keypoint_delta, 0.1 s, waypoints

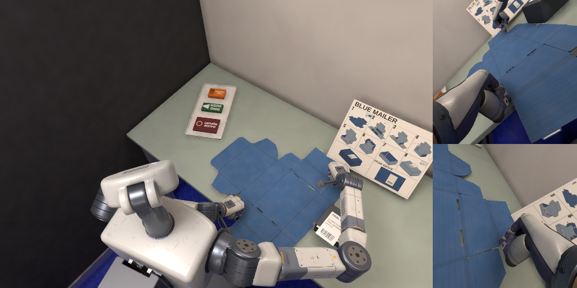R 334 1329 727, 0 99 14, -1 -14 99, 0, tips 21 44 80, 18 44 123, 6 44 74, -10 40 66, -22 39 60. L -67 1342 584, 12 99 8, -80 14 -59, 0, tips 21 -44 80, 19 -39 120, 6 -43 75, -10 -40 66, -22 -39 60. Base. Camera 1352, -10 81 58, 99 12 0

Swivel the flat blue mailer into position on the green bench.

R517501492499500498499500498t501500501i499503501m500500500r500500500l500499501 L502504500499500501499500501t500500500i498491504m500500500r500500501l500500501 B500500500
